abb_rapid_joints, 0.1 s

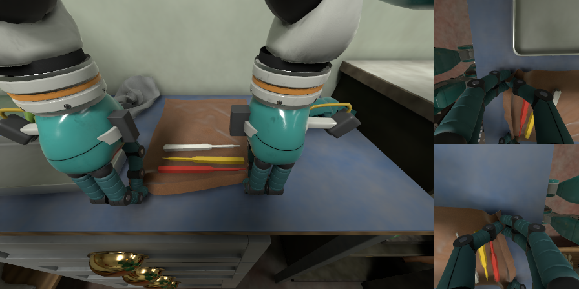R joints 74 40 -78 117 71 -85 -88, 328 -61 837, 0 0 -100, -100 0 0, 0, tips 0 -14 143, 12 -2 144, -12 -3 144. L joints 106 48 -119 126 79 -48 -81, 317 126 839, 1 -1 -100, 100 0 1, 0, tips 0 7 144, 12 -1 147, -12 -2 145. Torso joints 486. Base. Head 0 43. Camera 190 0 1048, 73 0 -68, 0 -100 0
T_ROB_R: MoveAbsJ [73.6,40.0,-77.7,117.2,71.4,-84.9,-87.9], vmax, fine, tool0;
T_ROB_R: g_MoveTo 0.0;
T_ROB_R: Set_thumb [0.0,-14.1,143.2];
T_ROB_R: Set_index [11.5,-2.3,144.3];
T_ROB_R: Set_middle [-11.5,-2.8,144.4];
T_ROB_L: MoveAbsJ [106.3,47.6,-119.0,125.7,78.7,-48.4,-81.2], vmax, fine, tool0;
T_ROB_L: g_MoveTo 0.0;
T_ROB_L: Set_thumb [0.0,7.3,144.5];
T_ROB_L: Set_index [11.5,-1.2,146.6];
T_ROB_L: Set_middle [-11.5,-2.3,145.3];
Set_torso [486.0];
Set_base [0.0,0.0,0.0];
Set_head [0.0,42.9];

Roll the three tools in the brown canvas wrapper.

T_ROB_R: MoveAbsJ [73.6,40.0,-77.7,116.7,71.5,-84.8,-88.4], vmax, fine, tool0;
T_ROB_R: Set_thumb [0.0,5.5,133.8];
T_ROB_R: Set_index [11.5,-17.9,135.2];
T_ROB_R: Set_middle [-11.5,-18.0,135.2];
T_ROB_L: MoveAbsJ [106.0,47.3,-119.1,124.6,79.0,-48.3,-81.8], vmax, fine, tool0;
T_ROB_L: Set_thumb [0.0,-15.8,130.6];
T_ROB_L: Set_index [11.5,19.6,134.3];
T_ROB_L: Set_middle [-11.5,15.4,135.4];
